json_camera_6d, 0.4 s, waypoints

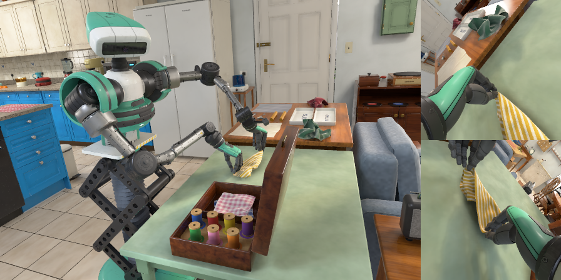R 105 128 1299, 9 95 31, 99 -7 -9, 0, tips 15 40 125, 22 52 126, 5 51 125, -13 47 122, -28 49 109. L 247 43 1424, 9 95 31, -67 29 -68, 0, tips 15 -39 125, 22 -51 126, 4 -47 126, -13 -47 122, -28 -49 109. Base. Camera 564, -9 -94 -32
{"right": {"position": [0.105, 0.128, 1.299], "rotation": [0.060, -0.318, 0.946, 0.994, -0.066, -0.085], "gripper": 0.000, "thumb": [0.015, 0.040, 0.125], "index": [0.022, 0.052, 0.126], "middle": [0.005, 0.051, 0.125], "ring": [-0.013, 0.047, 0.122], "little": [-0.028, 0.049, 0.109]}, "left": {"position": [0.247, 0.043, 1.424], "rotation": [0.736, 0.152, -0.660, -0.672, 0.289, -0.682], "gripper": 0.000, "thumb": [0.015, -0.039, 0.125], "index": [0.022, -0.051, 0.126], "middle": [0.004, -0.047, 0.126], "ring": [-0.013, -0.047, 0.122], "little": [-0.028, -0.049, 0.109]}, "base": [0.000, 0.000, 0.000]}

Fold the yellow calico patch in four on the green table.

{"right": {"position": [0.102, 0.101, 1.284], "rotation": [0.059, -0.319, 0.946, 0.995, -0.056, -0.081], "gripper": 0.000, "thumb": [0.016, 0.054, 0.121], "index": [0.021, 0.042, 0.123], "middle": [0.005, 0.047, 0.124], "ring": [-0.013, 0.047, 0.122], "little": [-0.028, 0.049, 0.109]}, "left": {"position": [0.247, 0.043, 1.423], "rotation": [0.736, 0.152, -0.660, -0.672, 0.289, -0.682], "gripper": 0.000, "thumb": [0.016, -0.054, 0.121], "index": [0.020, -0.043, 0.123], "middle": [0.004, -0.044, 0.124], "ring": [-0.013, -0.047, 0.122], "little": [-0.028, -0.049, 0.109]}, "base": [0.000, 0.000, 0.000]}
